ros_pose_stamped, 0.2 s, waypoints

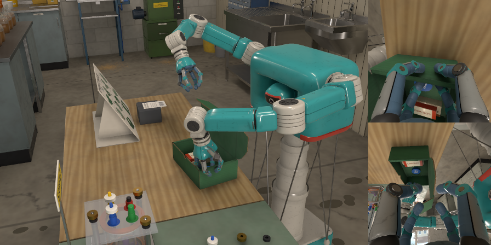R 432 -157 261, -6 60 -80, -67 57 47, 36, tips 0 -25 122, 24 0 121, 0 24 121, -24 0 121. L 530 164 69, -25 0 -97, 69 70 -18, 25, tips 0 19 123, 19 0 122, 0 -19 122, -19 0 123. Base. Camera 1069 1129 777, -38 -82 -43, -90 43 -3
right_pose: {position: {x: 0.4323, y: -0.1574, z: 0.2611}, orientation: {x: -0.352, y: 0.881, z: 0.305, w: 0.088}}
right_gripper: {position: 0.0355}
right_thumb: {thumb_x: 0.0000, thumb_y: -0.0250, thumb_z: 0.1216}
right_index: {index_x: 0.0242, index_y: 0.0000, index_z: 0.1208}
right_middle: {middle_x: 0.0000, middle_y: 0.0239, middle_z: 0.1211}
right_ring: {ring_x: -0.0239, ring_y: 0.0000, ring_z: 0.1210}
left_pose: {position: {x: 0.5303, y: 0.1640, z: 0.0690}, orientation: {x: -0.382, y: -0.915, z: 0.049, w: 0.117}}
left_gripper: {position: 0.0250}
left_thumb: {thumb_x: 0.0000, thumb_y: 0.0192, thumb_z: 0.1226}
left_index: {index_x: 0.0191, index_y: 0.0000, index_z: 0.1220}
left_middle: {middle_x: 0.0000, middle_y: -0.0192, middle_z: 0.1225}
left_ring: {ring_x: -0.0192, ring_y: 0.0000, ring_z: 0.1226}
base: {forward: 0.0000, left: 0.0000, turn_left: 0.000}

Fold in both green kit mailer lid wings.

right_pose: {position: {x: 0.4319, y: -0.1570, z: 0.2484}, orientation: {x: -0.360, y: 0.881, z: 0.292, w: 0.089}}
right_gripper: {position: 0.0344}
right_thumb: {thumb_x: 0.0000, thumb_y: -0.0234, thumb_z: 0.1224}
right_index: {index_x: 0.0228, index_y: 0.0000, index_z: 0.1217}
right_middle: {middle_x: 0.0000, middle_y: 0.0221, middle_z: 0.1220}
right_ring: {ring_x: -0.0221, ring_y: 0.0000, ring_z: 0.1219}
left_pose: {position: {x: 0.5307, y: 0.1635, z: 0.0686}, orientation: {x: -0.382, y: -0.915, z: 0.049, w: 0.117}}
left_gripper: {position: 0.0337}
left_thumb: {thumb_x: 0.0000, thumb_y: 0.0237, thumb_z: 0.1229}
left_index: {index_x: 0.0234, index_y: 0.0000, index_z: 0.1229}
left_middle: {middle_x: 0.0000, middle_y: -0.0243, middle_z: 0.1228}
left_ring: {ring_x: -0.0235, ring_y: 0.0000, ring_z: 0.1235}
